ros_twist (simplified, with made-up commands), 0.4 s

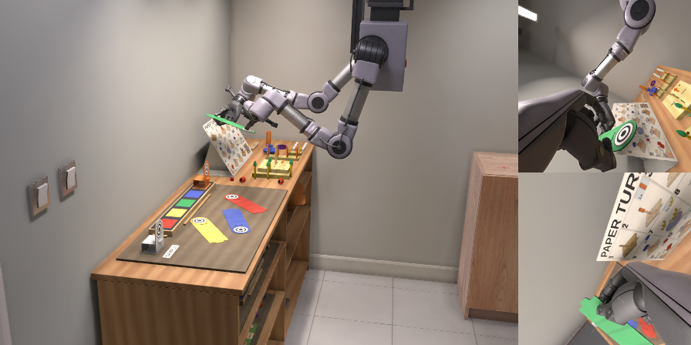R 681 -7 280, 25 96 12, 32 3 -95, 0, tips 15 43 124, 21 54 125, 5 52 125, -12 42 56, -28 40 51. L 520 91 280, 53 -44 -73, -1 85 -53, 12, tips 15 -28 109, 23 -66 110, 5 -44 74, -11 -40 66, -27 -38 59. Base. Camera -26 2465 853, 20 -93 -31, -98 -21 0

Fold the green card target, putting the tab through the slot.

right_twist: {linear: {x: -0.039, y: -0.055, z: -0.043}, angular: {x: 0.63, y: 0.22, z: -0.18}}
right_gripper: {position: 0.000}
right_thumb: {thumb_x: 0.000, thumb_y: 0.000, thumb_z: 0.000}
right_index: {index_x: 0.000, index_y: 0.000, index_z: 0.000}
right_middle: {middle_x: 0.000, middle_y: 0.000, middle_z: 0.000}
right_ring: {ring_x: 0.000, ring_y: 0.000, ring_z: 0.000}
right_little: {little_x: 0.000, little_y: 0.000, little_z: 0.000}
left_twist: {linear: {x: -0.060, y: -0.014, z: 0.041}, angular: {x: -0.49, y: -0.24, z: 0.14}}
left_gripper: {position: 0.012}
left_thumb: {thumb_x: 0.000, thumb_y: 0.013, thumb_z: 0.000}
left_index: {index_x: 0.001, index_y: 0.010, index_z: 0.000}
left_middle: {middle_x: 0.000, middle_y: 0.003, middle_z: 0.000}
left_ring: {ring_x: 0.000, ring_y: 0.002, ring_z: 0.000}
left_little: {little_x: 0.001, little_y: 0.000, little_z: 0.002}
cmd_vel: {linear: {x: 0.000, y: 0.000}, angular: {z: 0.000}}
